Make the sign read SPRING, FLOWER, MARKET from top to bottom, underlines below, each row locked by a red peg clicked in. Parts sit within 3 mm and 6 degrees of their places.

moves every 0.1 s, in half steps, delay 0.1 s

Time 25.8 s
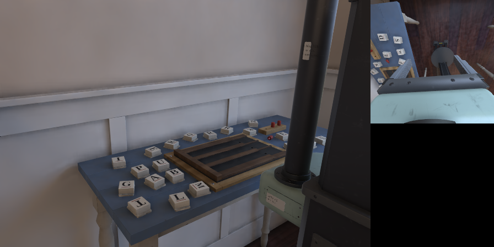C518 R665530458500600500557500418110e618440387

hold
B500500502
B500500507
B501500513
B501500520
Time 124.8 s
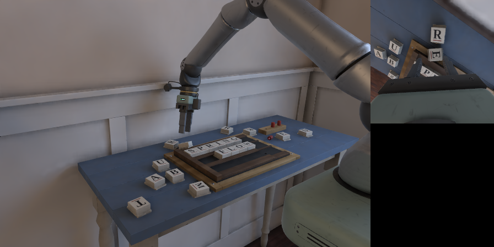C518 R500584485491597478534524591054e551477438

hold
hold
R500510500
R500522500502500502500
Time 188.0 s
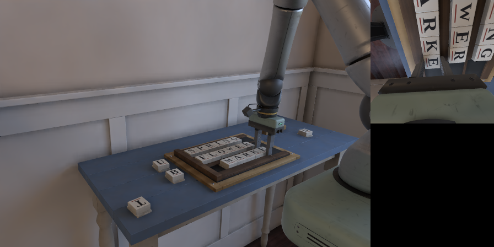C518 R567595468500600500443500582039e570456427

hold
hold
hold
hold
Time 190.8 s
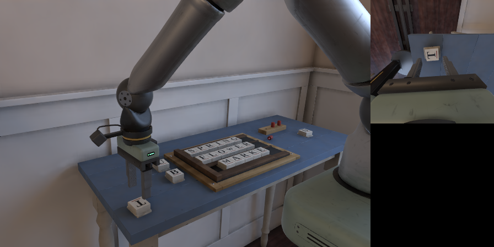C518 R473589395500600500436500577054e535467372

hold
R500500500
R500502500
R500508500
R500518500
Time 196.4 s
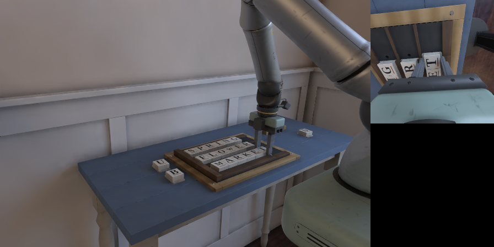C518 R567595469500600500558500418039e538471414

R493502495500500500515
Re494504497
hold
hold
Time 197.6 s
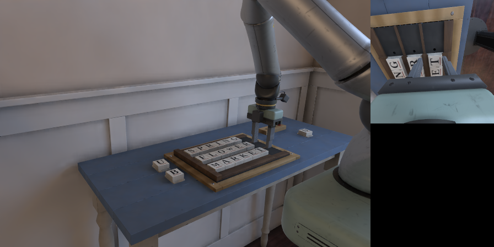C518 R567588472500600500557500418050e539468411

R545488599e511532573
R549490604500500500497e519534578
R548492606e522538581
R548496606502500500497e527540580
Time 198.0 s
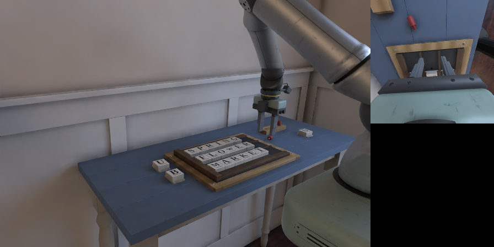C518 R578586494500600499557499418044e542475426

R549500604e533544579
R551504604502500500497e539550580
R548508606
R547510604500500500497
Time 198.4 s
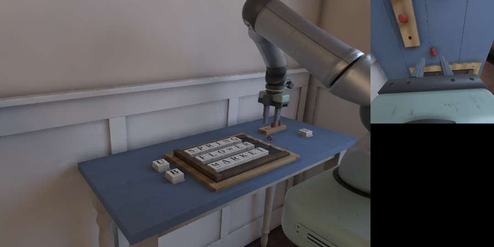C518 R588586517500600500557500418038e549485444

R545512599
R541516590
R531512566
R519508542
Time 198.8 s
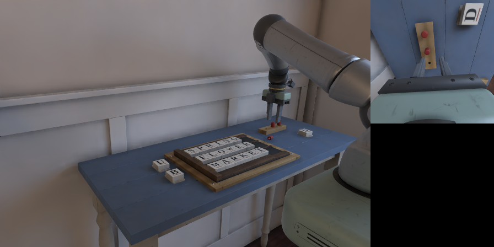C518 R598589538500600499557499418035e562497460

R507504519
hold
hold
hold
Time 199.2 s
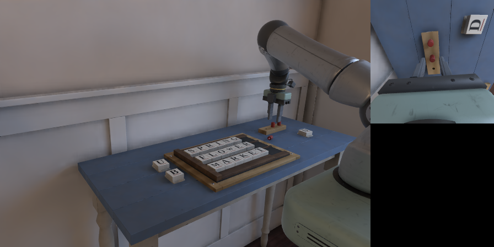C518 R600589542500600499558499418035e566501463

hold
R500504500
R500510500
R500520500e495514503
R502524498e495516503
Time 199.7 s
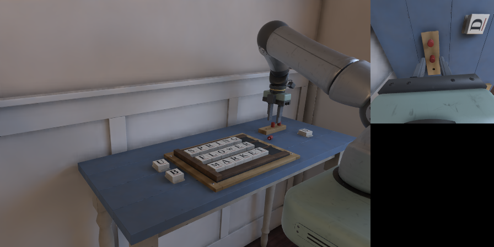C518 R599591542500600500557500418035e566501463

R500522498e497512504
R500514500e500506502
Re500502500
hold
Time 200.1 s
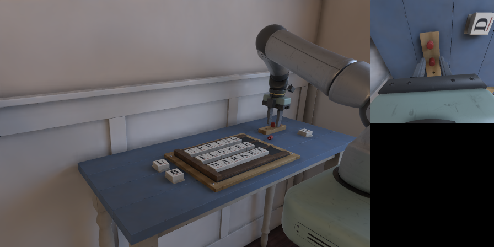C518 R600595541500600500557500418035e565504464

R500500500500500500465
hold
hold
hold
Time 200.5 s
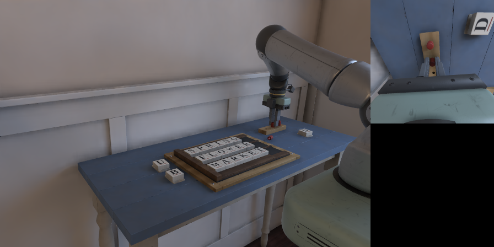C518 R600595541500600500557500418014e565504464

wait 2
R500486500
R500470498
R495454491
R490448478
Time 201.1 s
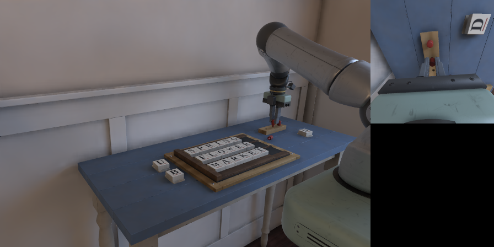C518 R600591541500600500557500418014e565502464

R480458450
R471474424e449448444
R462482404e441444431
R458488395e446440424
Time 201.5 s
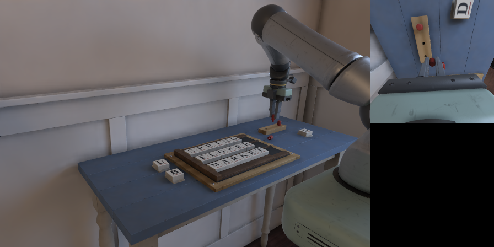C518 R594583528500600500557500418014e558492455

R456492391e453442419
R455496388e460446418
R457500389e466450417
R456504391e472456418
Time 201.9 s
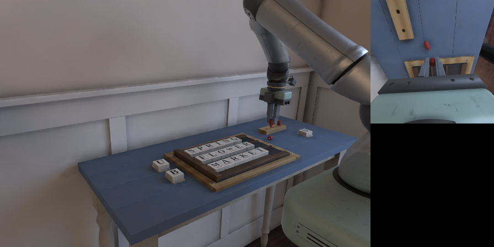C518 R585581504500600500557500418014e548479438

R456510391e476460417
R458512393e480464419
R464518406e485474434
R470524426e488484453
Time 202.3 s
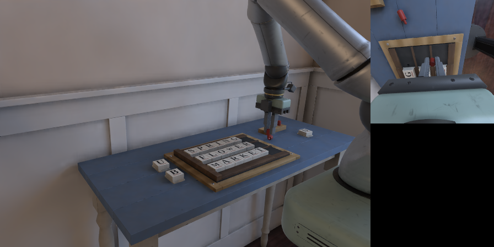C518 R575583481500600500558500418014e543470419

R482534454e491500482
R490538478e491512506
R497532495
R500520500
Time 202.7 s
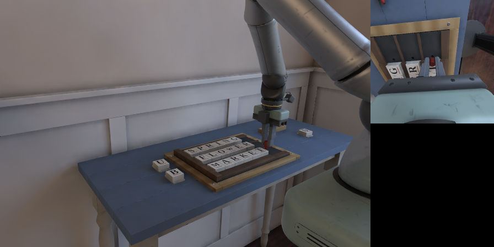C518 R572591472500600500557499418014e541469414

R500510500
hold
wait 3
R500502500
R500506500
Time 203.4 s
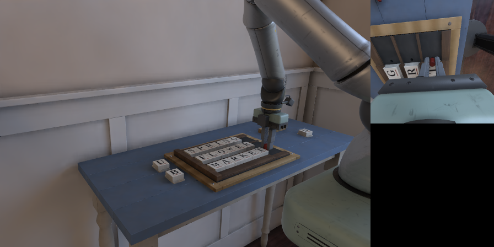C518 R572593472500600500557500418014e540470416

R500510500
R500510500
R500506500
hold
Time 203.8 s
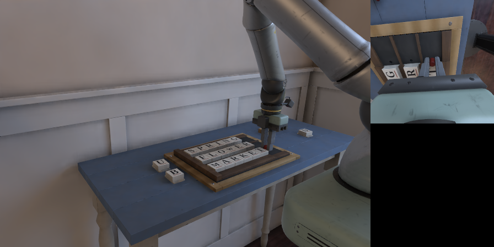C518 R572594472500600500557500418014e540471417

hold
R500506500
R500510500
R500516500
R500518500
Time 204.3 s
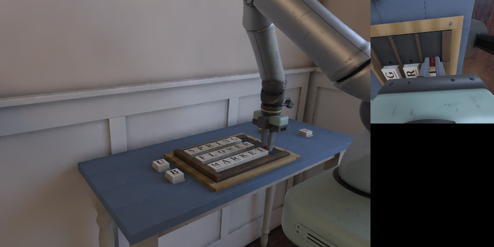C518 R572595472500600500557500418014e540471418

R500518500
R500520500
hold
hold
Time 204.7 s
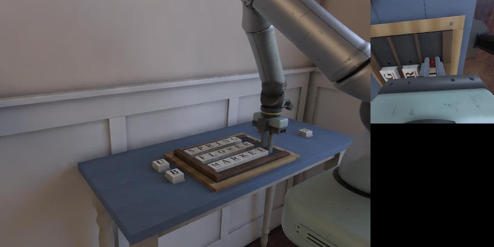C518 R572596472500600500557500418014e540472419

hold
R500508500500500500512
R500504500
R500502500
hold
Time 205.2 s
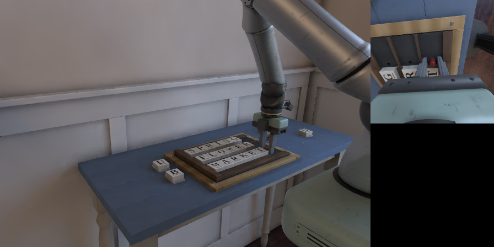C518 R572597472500600500557500418026e540472419

hold
hold
R500486500
R502470502
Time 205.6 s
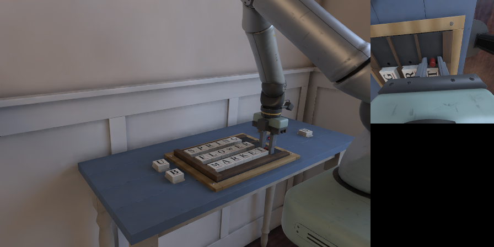C518 R572596472500600500557500418026e540472419

R508462514
R514464533e504496501
R528472562e505512531
R542482587500500500503e512524559
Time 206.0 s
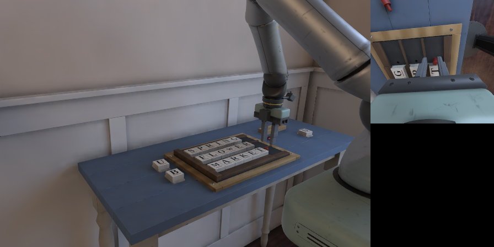C518 R574588477500600500557500418026e542469417

R549488602e521532575
R551488604e525538578
R552492607
R552496609
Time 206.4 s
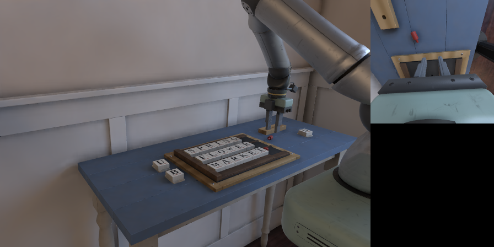C518 R585585499500600499557500418029e545476432

R552500609
R552504609502500500503
R552508607e550562576
R552510607502500500503
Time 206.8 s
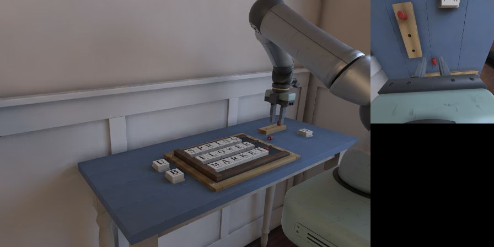C518 R597586523500600499557500418032e555487450

R549514604
R544516593
R533514569
R519508544
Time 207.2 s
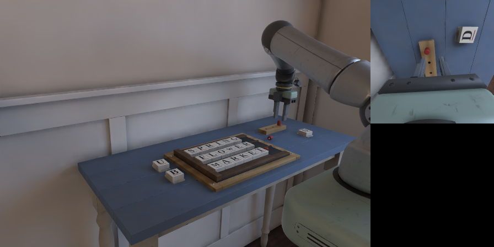C518 R607589544500600499557499418034e569501465

R506504521
R501502506
hold
hold
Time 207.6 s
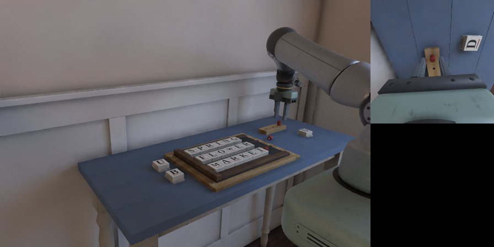C518 R609589548500600500557500418034e575506468

hold
R500504500
R500510500
R500520500
R502526498
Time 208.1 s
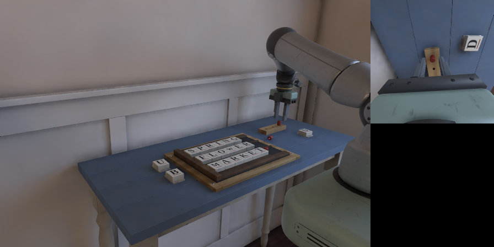C518 R609590548500600500557500418034e574506468

R502522498
R500514500
R500506500
hold
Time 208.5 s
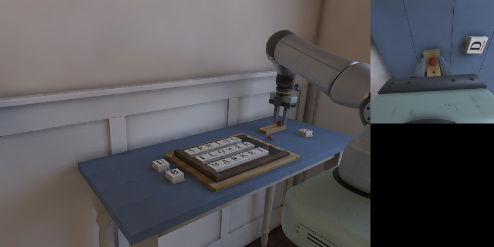C518 R609595548500600500557500418034e575508469

R500500500500500500466
hold
hold
hold
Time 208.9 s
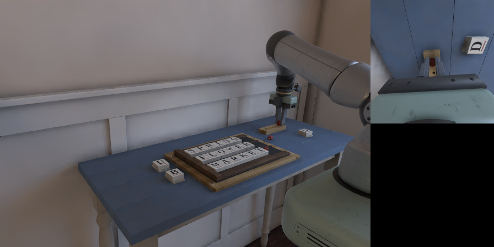C518 R609595548500600500557500418015e575508469

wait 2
R500486500
R500470498e493490495
R494454491
R483446479
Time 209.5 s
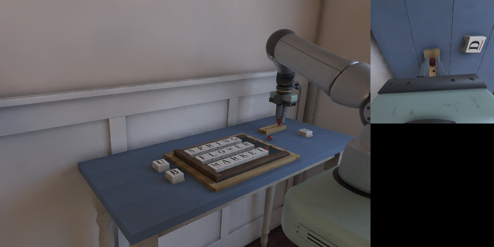C518 R609592548500600500557500418014e574507469

R466454453
R450472428
R436484412
R432488405e425446428
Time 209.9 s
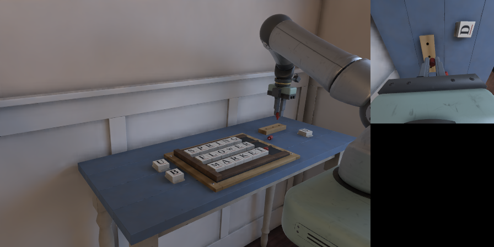C518 R602583538499600501557501418014e565495460

R430492402
R428496402
R430500400
R428504402e449464418
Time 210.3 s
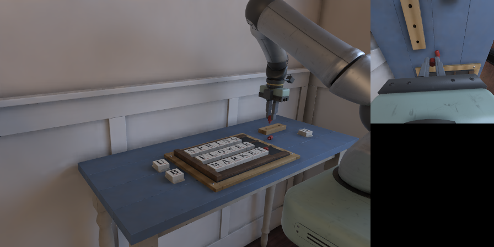C518 R586581517500600501558501418014e550483443

R428508402e452472416
R432514405
R440518414
R449524430
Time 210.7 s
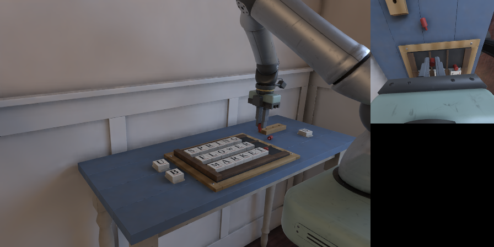C518 R571583495500600501558501418014e541475425

R467534456
R485538481
R495532495
R498522498e491516506
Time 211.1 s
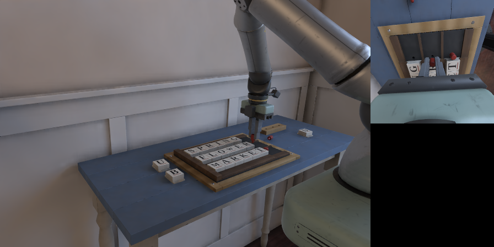C518 R563589485500600500558500418014e537475419

Re491512503
hold
hold
hold
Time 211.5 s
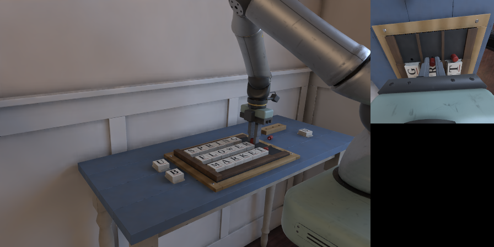C518 R563592485500600500557500418014e536477419

hold
R500504500
R500508502
R502510502
R502510500
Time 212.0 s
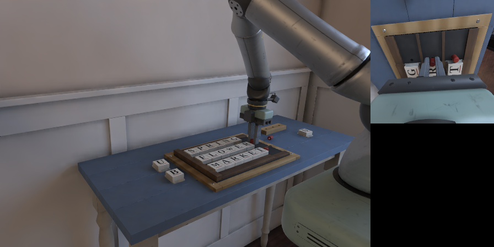C518 R563593485500600500558500418014e536477420

R500508500
hold
hold
R500506500
R500510500
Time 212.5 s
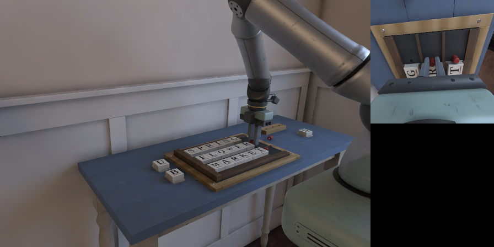C518 R563594485500600500558500418014e536478421

R502516500
R502518500
R500518500
R500516500
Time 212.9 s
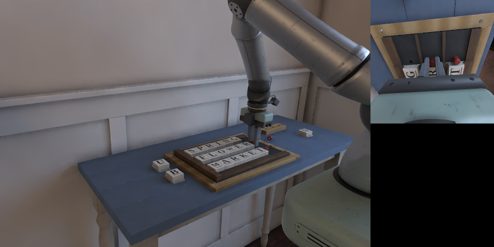C518 R563596485499600500557501418015e536478422

hold
hold
hold
R500508500500500498512
R500504500
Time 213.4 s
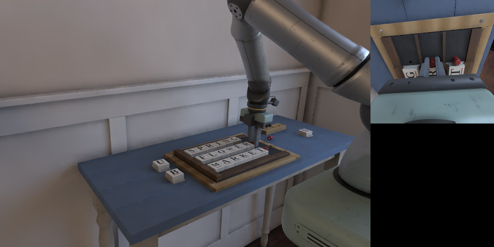C518 R563596485499600500557500418017e536479422

R500498500
hold
hold
hold
R500486500
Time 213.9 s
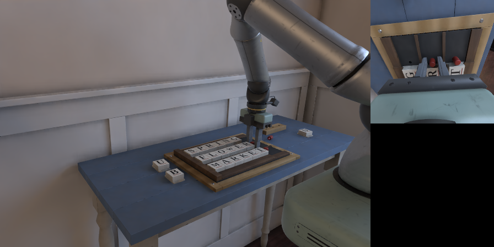C518 R563596485500600500557500418026e535479421

R502472502498500502500
R508464512495498507500
R520466526489494514503
R536474547479488527500
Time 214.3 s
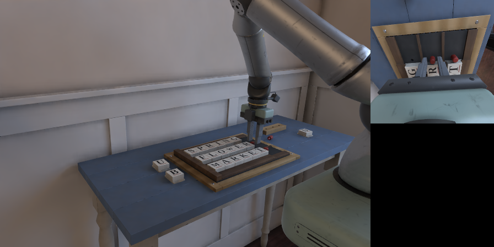C518 R564591486498600498558500418026e538476422

R552484564469482537504e586526625
R562492576464480542500e603554644
R565496579462480544500e616580646
R566500575460480542500e623600633
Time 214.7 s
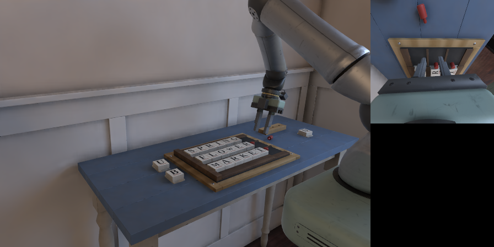C518 R574587499475594476567499426032e555481445

R563504568461482538500e625614611
R546506549471486527500
R529506530483492517503
R510502514490496508500
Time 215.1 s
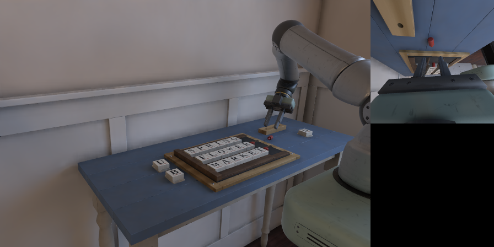C518 R587587513457574448577500436032e580503469

hold
hold
hold
hold
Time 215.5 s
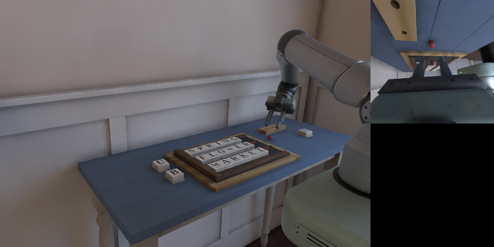C518 R588587515456570444578500438035e584507471

R500506500
R500514500
R500526500
R500534498
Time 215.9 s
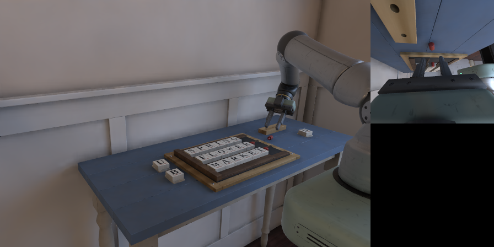C518 R588590515456570445578500437035e584508472

R500540498
R498540498
R498528500
R500516500
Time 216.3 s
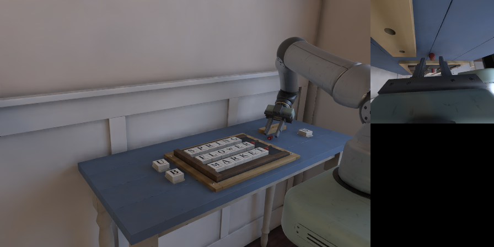C518 R588598514456570444578500438035e585513473

R500508500
hold
hold
R500500500500500500465
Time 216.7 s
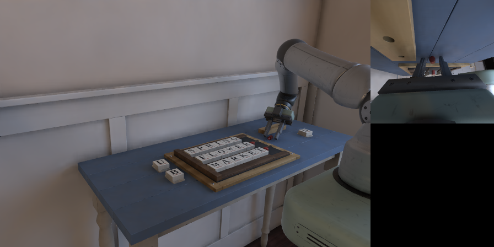C518 R588599514456570445578500437035e585514473

hold
hold
hold
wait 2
R500486500
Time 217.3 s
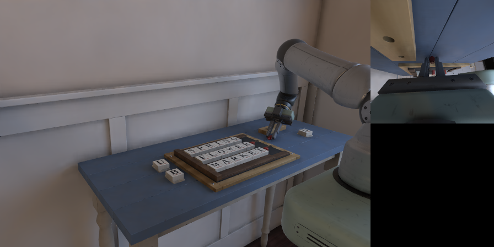C518 R588599514456570445578500437014e585514473

R500468500
R500450498505494497500
R497444495507484495500e471460483
R492458490516464491500
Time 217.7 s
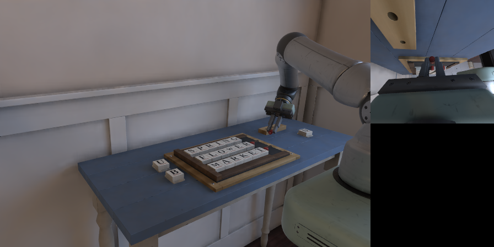C518 R588591514458572445580500440014e584509472

R486480487527442484500
R482492489539426485500
R479496490544418490500
R475498490547414496500e419426421
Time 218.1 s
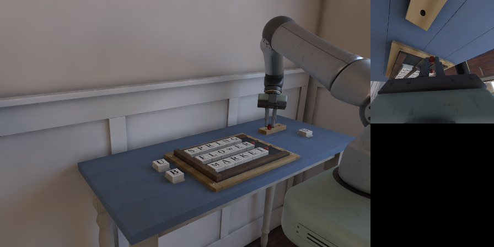C518 R585587512490587452598501482014e569498464

R473498493548414502500e436420416
R468496494547416510500e469416421
R465496494544416518500
R461498491540414525500
